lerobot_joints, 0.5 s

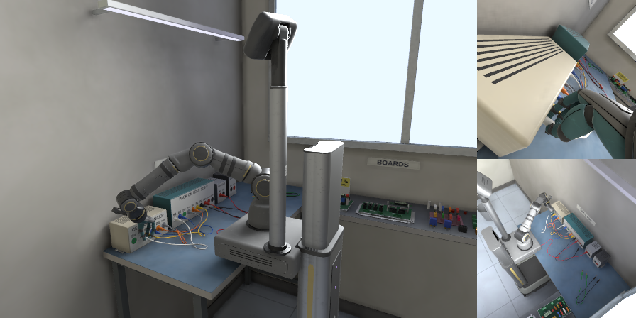R joints -24 58 23 71 -49 82 153, 488 216 54, 11 5 -99, -2 -100 -5, 5, tips 11 29 104, 22 47 105, 3 47 106. Torso joints 577. Base. Camera -428 998 625, 50 -84 -22, -86 -51 -2
{"j1.pos": -23.8, "j2.pos": 57.9, "j3.pos": 23.4, "j4.pos": 70.5, "j5.pos": -48.8, "j6.pos": 82.0, "j7.pos": 153.2, "grip.pos": 6, "thumb_x.pos": 11.0, "thumb_y.pos": 29.2, "thumb_z.pos": 104.5, "index_x.pos": 22.3, "index_y.pos": 46.9, "index_z.pos": 105.1, "middle_x.pos": 3.0, "middle_y.pos": 46.5, "middle_z.pos": 105.8, "t1.pos": 577.1, "forward.pos": 0.0, "left.pos": 0.0, "turn_left.pos": 0.0}

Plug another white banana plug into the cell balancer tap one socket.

{"j1.pos": -24.5, "j2.pos": 60.5, "j3.pos": 22.9, "j4.pos": 65.2, "j5.pos": -49.1, "j6.pos": 83.3, "j7.pos": 150.9, "grip.pos": 0, "thumb_x.pos": 15.7, "thumb_y.pos": 58.3, "thumb_z.pos": 90.5, "index_x.pos": 16.1, "index_y.pos": 30.4, "index_z.pos": 97.3, "middle_x.pos": 3.7, "middle_y.pos": 35.4, "middle_z.pos": 99.8, "t1.pos": 577.1, "forward.pos": 0.0, "left.pos": 0.0, "turn_left.pos": 0.0}
